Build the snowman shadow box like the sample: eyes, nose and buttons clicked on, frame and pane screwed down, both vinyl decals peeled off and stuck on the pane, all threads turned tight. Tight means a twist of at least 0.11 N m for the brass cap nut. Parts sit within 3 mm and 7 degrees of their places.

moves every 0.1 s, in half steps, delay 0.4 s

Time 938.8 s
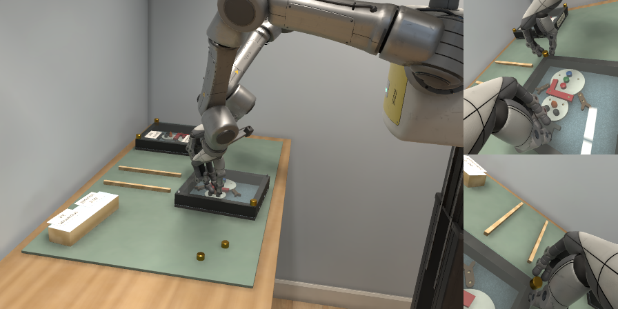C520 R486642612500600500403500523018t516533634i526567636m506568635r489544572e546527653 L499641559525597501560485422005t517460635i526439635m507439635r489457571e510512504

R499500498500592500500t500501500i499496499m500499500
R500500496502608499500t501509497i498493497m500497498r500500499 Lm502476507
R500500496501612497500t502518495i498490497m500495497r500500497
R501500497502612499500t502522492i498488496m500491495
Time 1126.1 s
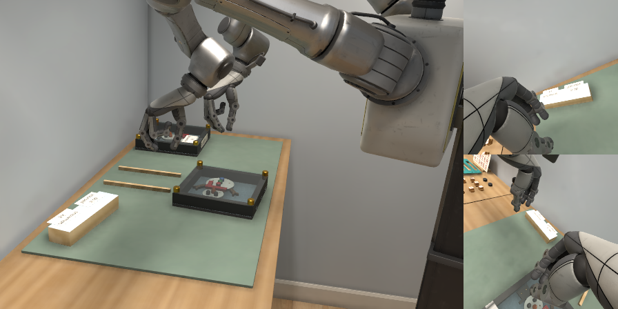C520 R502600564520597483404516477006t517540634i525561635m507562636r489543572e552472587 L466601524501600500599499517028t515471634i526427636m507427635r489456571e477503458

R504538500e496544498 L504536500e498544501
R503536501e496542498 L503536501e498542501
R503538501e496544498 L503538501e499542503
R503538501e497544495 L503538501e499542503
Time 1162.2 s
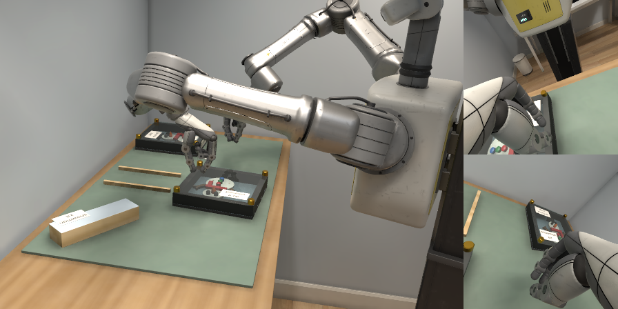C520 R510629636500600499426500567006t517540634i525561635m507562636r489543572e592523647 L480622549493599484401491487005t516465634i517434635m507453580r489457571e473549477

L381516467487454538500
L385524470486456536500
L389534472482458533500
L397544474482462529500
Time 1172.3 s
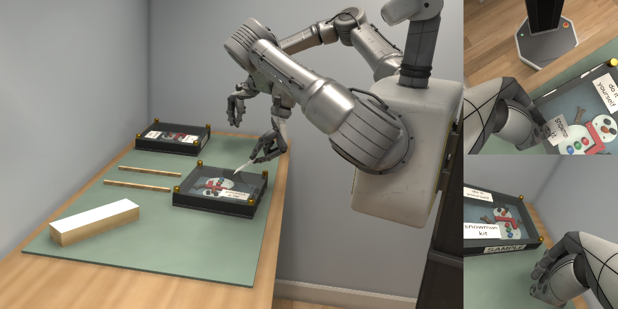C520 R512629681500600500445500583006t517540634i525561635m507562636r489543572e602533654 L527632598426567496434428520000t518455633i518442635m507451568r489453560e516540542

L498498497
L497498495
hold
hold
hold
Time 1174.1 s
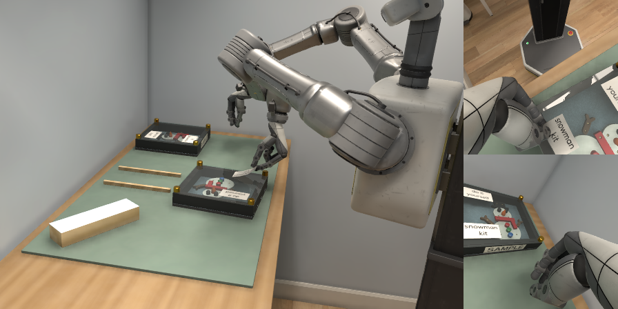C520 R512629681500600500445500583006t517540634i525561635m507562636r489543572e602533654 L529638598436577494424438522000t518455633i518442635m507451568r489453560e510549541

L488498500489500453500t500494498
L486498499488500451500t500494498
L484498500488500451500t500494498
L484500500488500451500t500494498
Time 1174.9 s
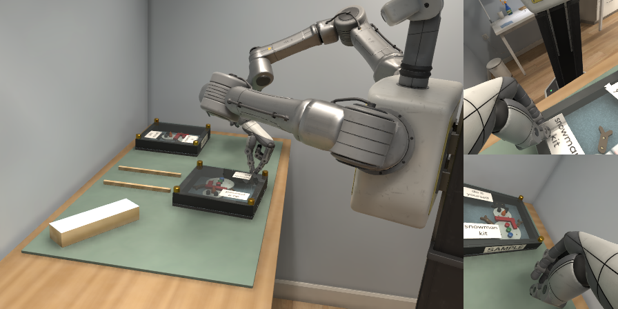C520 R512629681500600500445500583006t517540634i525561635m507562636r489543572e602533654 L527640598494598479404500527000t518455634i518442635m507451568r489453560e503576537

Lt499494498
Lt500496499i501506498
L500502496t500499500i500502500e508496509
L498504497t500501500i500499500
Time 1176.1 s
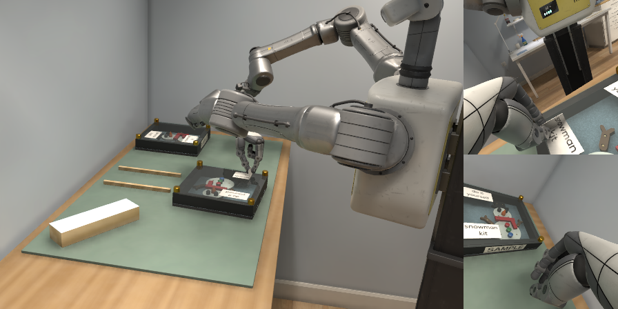C520 R512629681500600500445500583006t517540634i525561635m507562636r489543572e602533654 L524641599511596475405518526000t517457634i518441635m507451568r489453560e508580541

L501510497t499505502i499496501m500500507r500502506
Lt500491498i502514496m500500503r500502503
Lt502477490i505531488m500500499r500500498
Lt503469484i507538482m500500496r500500497
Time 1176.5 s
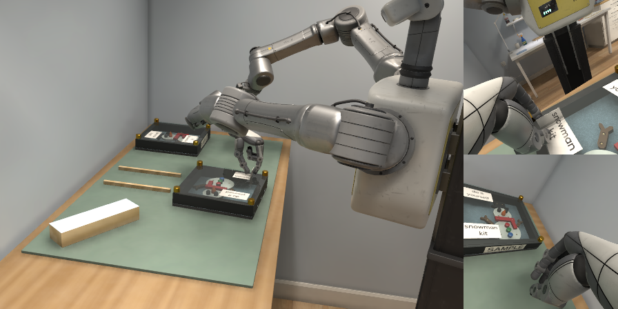C520 R512629681500600500445500583006t517540634i525561635m507562636r489543572e602533654 L524642599511596475405518526001t517459632i517431635m507453575r489454566e508580541

Lt502476487i505525487m500500498
Lt500487493i503516493
L501500495t497508502i500497501m499500502r500500502
Lt496523504i499484503m500501503r500500504
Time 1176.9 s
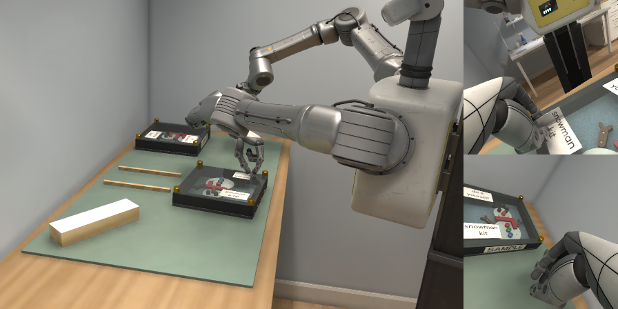C520 R512629681500600500445500583006t517540634i525561635m507562636r489543572e602533654 L524643599511596475405518526000t518452630i518440632m507453577r489456568e509581541

L501500495t495526504i498481503m500500502
Lt495529504i498479503m500500503
Lt495529504i498483502
Lt495528504i498486502
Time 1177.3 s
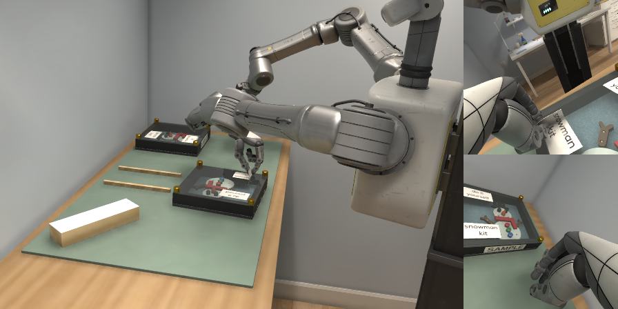C520 R512629681500600500445500583006t517540634i525561635m507562636r489543572e602533654 L524643599511596475405518526000t518453630i518440632m507453577r489456568e509581541

Lt494532504i498486501
L499506494t494534502i500498500
Lt494535500
Lt495531499i501502500
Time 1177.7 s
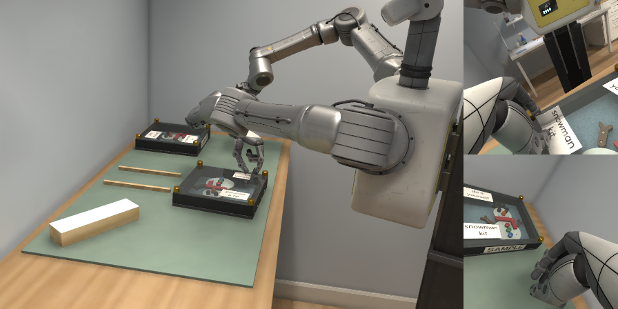C520 R512629681500600500445500583006t517540634i525561635m507562636r489543572e602533654 L524642599511596475405518527012t516465631i516420636m507453580r489456571e509580541

Lt495530499
Lt496527499i500501500
Lt496527499
L497514495
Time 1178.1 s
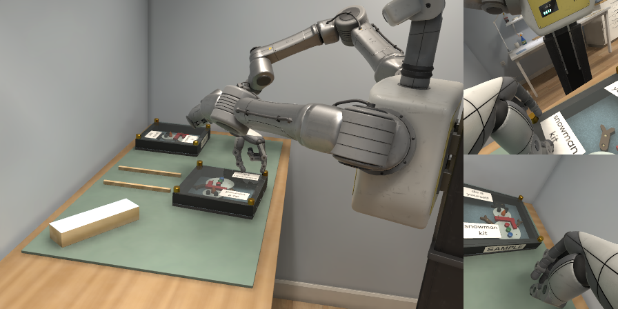C520 R513629681500600500445500583006t517540634i525561635m507562636r489543572e601533654 L525641599510596476405517527028t514478633i516415636m507453580r489456571e508579541

hold
Lt496524499
Lt496522498
Lt497520498
Lt497517499
Lt498514499
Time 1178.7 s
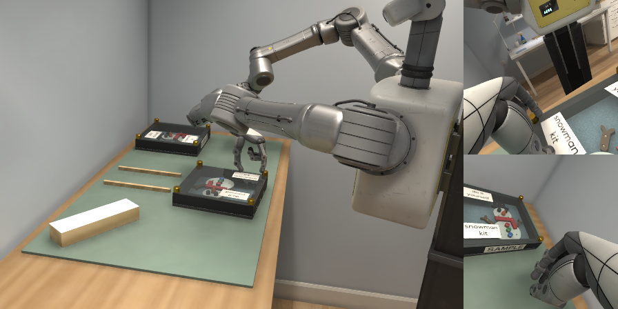C520 R513629681500600500445500583006t517540634i525561635m507562636r489543572e601534654 L525641599510597476405516527032t513483633i516416636m507453580r489456571e508579541

R499498498 Lt498512500
Lt498510500
Lt498509500
hold
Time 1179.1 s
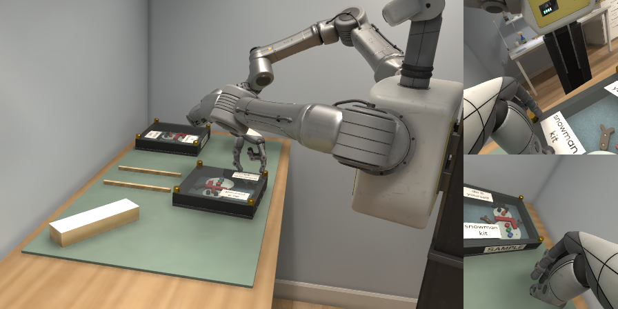C520 R512629681500600500445500583006t517540634i525561635m507562636r489543572e601534654 L524641599510597476405516526032t513483632i516416636m507453580r489456571e508579541

Lt498509501
L500504493t498508501
L499496491t499507501
L518494480t499506501
L555494459t499502501
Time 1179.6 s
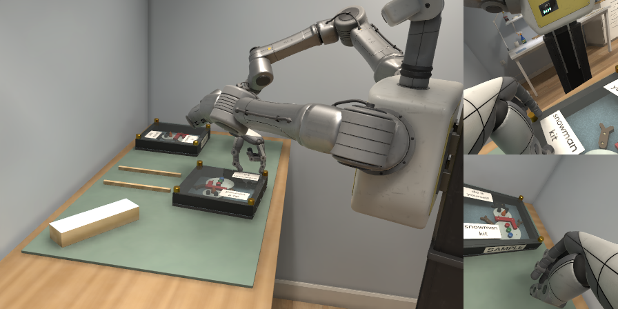C520 R512629681500600500445500583006t517540634i525561635m507562636r489543572e601533654 L524641599510597476405516527032t513483631i516416636m507453580r489456571e508579541

L570496450t500498501
L555500463t500496501
L532502484t501495501
L515502494499500498500t501495501
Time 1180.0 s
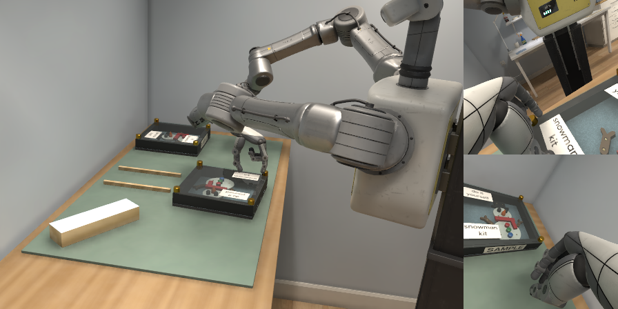C520 R512629681500600500445500583006t517540634i525561635m507562636r489543572e602533654 L529641596510596475405517527038t512489632i516416636m507453580r489456571e503575537

Lt501494501
hold
Lt501494501
hold
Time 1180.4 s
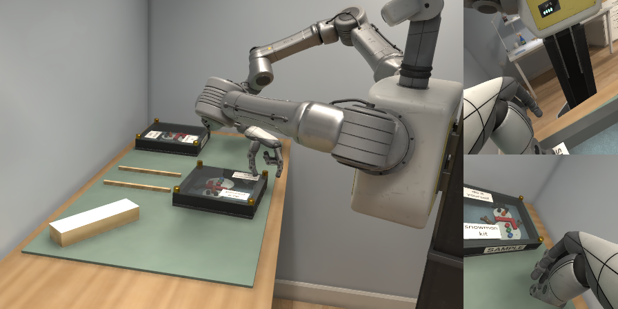C520 R512629681500600500445500583006t517540634i525561635m507562636r489543572e602533654 L537640591510596475405517527035t513486633i516416636m507453580r489456571e499573534

L502504496t501495500
L502506496
L504506495
L506506494
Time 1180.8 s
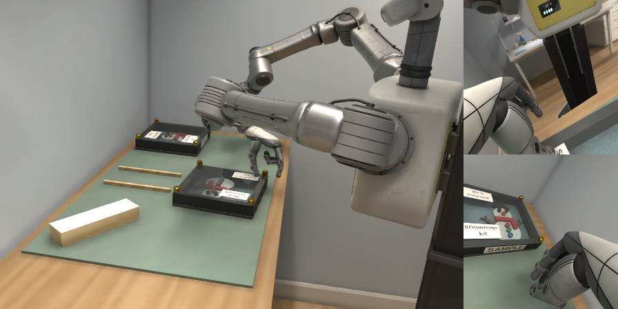C520 R512629681500600500445500583006t517540634i525561635m507562636r489543572e602533654 L537640591510596475405517527031t513482634i516416636m507453580r489456571e499573534

L508506493t500498500
L509506492
Lt500498500
L507506492
L508506490
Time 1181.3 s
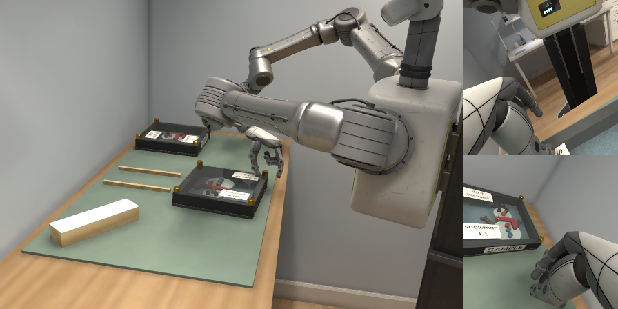C520 R512629681500600500445500583006t517540634i525561635m507562636r489543572e602533654 L537641591510596476405516526030t513481634i516416636m507453580r489456571e499573534

L508506493
Lt500498500
hold
hold
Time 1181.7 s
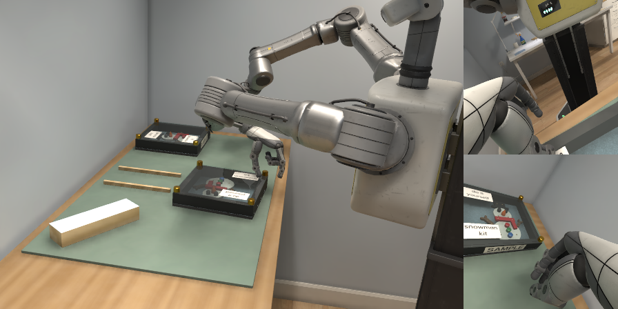C520 R512629681500600500445500583006t517540634i525561635m507562636r489543572e602533654 L538641590510597476405516527031t513482634i516416636m507453580r489456571e499573533

L502500496t500497500i500504499
L502496496t500496500i500506499
L502492496i500506500
L500490496t500497500i500504500
L494494497t500497500i500504500
L486498499i500505500
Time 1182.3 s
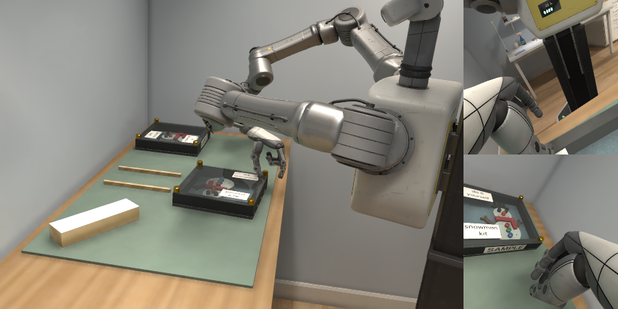C520 R512629681500600500445500583006t517540634i525561635m507562636r489543572e602533654 L539641590510596475405517527026t514478634i516419635m507453580r489456571e499573533

L480500502t501497500
L479500503t501497500i500504500
L479500503t501497500i500505500
L479500500t501497500i500505500
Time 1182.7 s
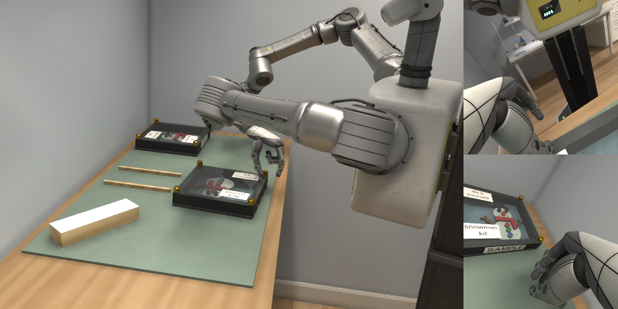C520 R512629681500600500445500583006t517540634i525561635m507562636r489543572e602533654 L537640590511596475405517527020t514475634i516424635m507453580r489456571e499573533

L478500501t500497500i500505500
L478500501t500497500i500505500
L480500502t500497500i500505500
L484500500t501496500i501505500
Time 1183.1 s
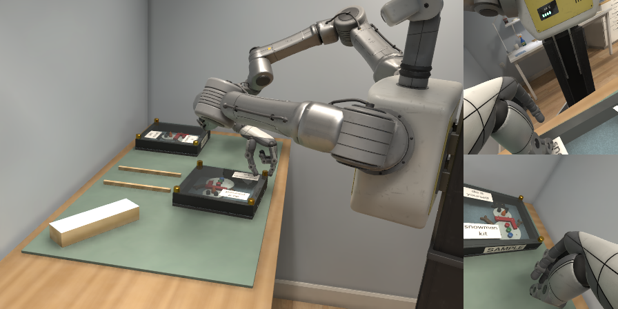C520 R512629681500600500445500583006t517540634i525561635m507562636r489543572e602533654 L532640592511596475405518527014t515472634i517430636m507453580r489456571e499574534

L486500499i501506500
L488500500t501496500i501506500
Lt500497500i500506500
Lt500496501i500506500
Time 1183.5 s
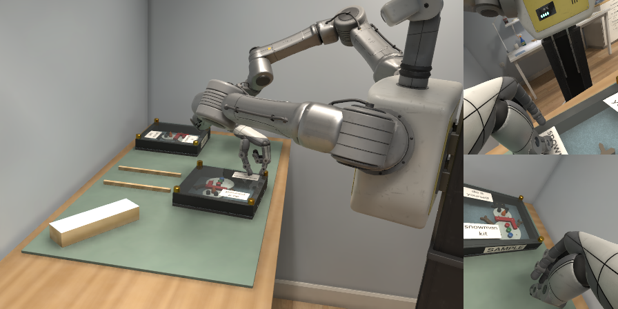C520 R512629681500600500445500583006t517540634i525561635m507562636r489543572e602533654 L527640593511596475405518527008t515468634i517435636m507453580r489456571e500575534

Lt500497500
Lt501496500
Lt501494500
L500502496
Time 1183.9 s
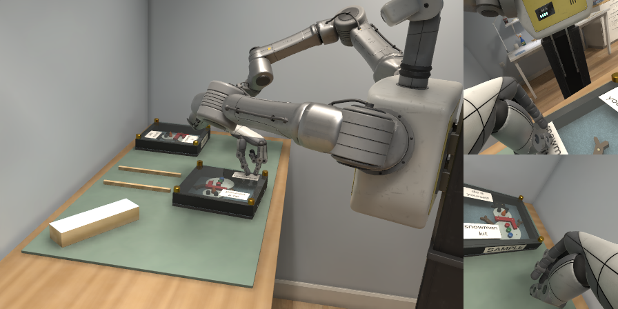C520 R512629681500600500445500583006t517540634i525561635m507562636r489543572e602533654 L526640593511596475405517527000t516464634i518442636m507453580r489456571e501576535

L500504496t501495500
L502506496t500497500i500501500
L502506496t501491497i502510497m500500499r500500499
L502508496t502481493i504521492m500500497r500500497
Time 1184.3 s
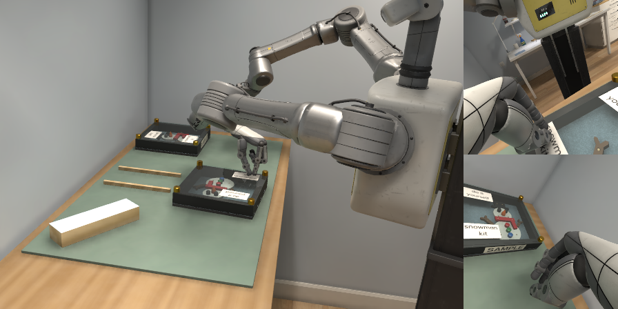C520 R512629681500600500445500583006t517540634i525561635m507562636r489543572e602533654 L526641593510596475405517527000t517459635i518444636m507453580r489456571e501576535

L502510496t504471486i506530485m500500496
L502512496t502488496i502510496r500500497
L502514496t501493497i501505498m500500497r500500497
L506514494t504482492i504517492m500500497r500500497
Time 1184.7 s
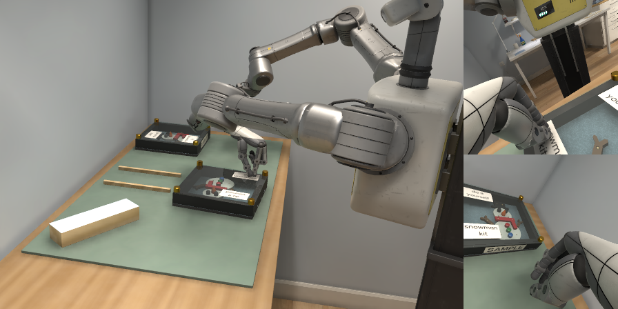C520 R512629681500600500445500583006t517540634i525561635m507562636r489543572e602533654 L526642593510596475405517527000t517457634i518446635m507453579r489456570e501576535

L508514493t505474487i505527486m500500497r500500497
L509514492t506472486i507529484m500500497r500499497
L509512492t505478489i506524487m500500497r500499497
L511512491t503487494i503516493m500500497r500499497
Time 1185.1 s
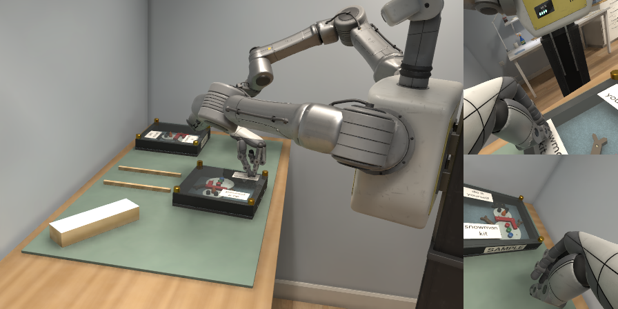C520 R512629681500600500445500583006t517540634i525561635m507562636r489543572e602533654 L525642593510596475405517526000t518455633i518445635m507453575r489456566e501576535

L511512491t501496497i502506497m500500497r500499497
Lt500500499i501501500m500500497r500499497
Li501500500m500499499r500499500
Lt501495499i501503499m500499502r500501503
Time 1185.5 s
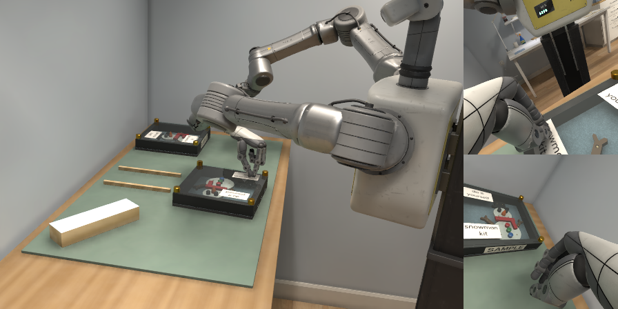C520 R512629681500600500445500583006t517540634i525561635m507562636r489543572e602533654 L526642593510596475405516526000t518456633i518446635m507453571r489455563e501576535

Li501504498m500500504r500501505
Lm500500505r500501504
Lr500501503
L508512493m500500503r500501502
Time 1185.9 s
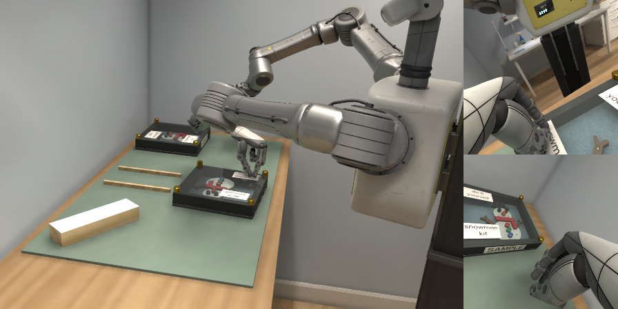C520 R512629681500600500445500583006t517540634i525561635m507562636r489543572e602533654 L526642593510596475405516526000t517459632i520445635m507452570r489454562e500576535

L509512492
Lt501495498r500500501
L509512492
L511512491
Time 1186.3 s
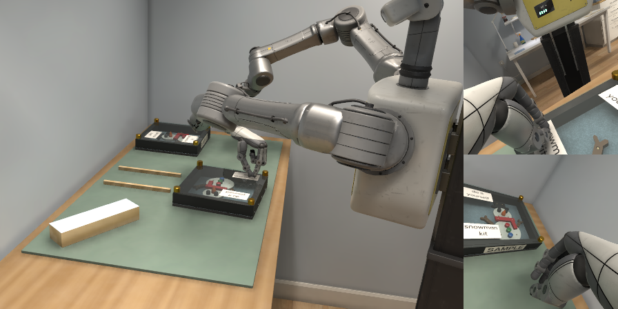C520 R512629681500600500445500583006t517540634i525561635m507562636r489543572e602533654 L526642593510596475405516526000t517458633i520446635m507453575r489456566e500576535

L511512491
Li500503499
L507510492t501495499
hold
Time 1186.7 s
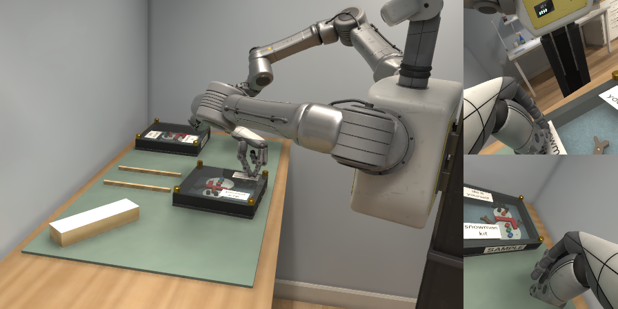C520 R512629681500600500445500583006t517540634i525561635m507562636r489543572e602533654 L526642593510596476405516526000t517460632i520447634m507453576r489456567e500576534

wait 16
Lt501495499
hold
hold
hold
hold
hold
hold
hold
hold
hold
hold
hold
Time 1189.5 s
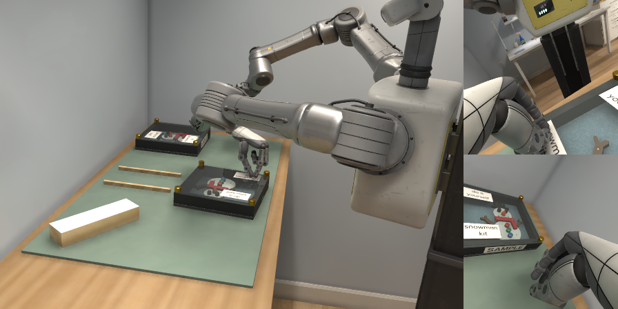C520 R512629681500600500445500583006t517540634i525561635m507562636r489543572e602533654 L527642592510596476405517527000t517459632i520446635m507453576r489456567e500576534

hold
hold
Li501503499
hold
Li500503499
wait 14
L501504495
L500498496t501496499
L500492496
L498486497t500499500i500498501m500500499r500500499
L501488497t498511501i499491503m500500505r500501504
L501494497t499508501i499494502
Lt499505501i499498501
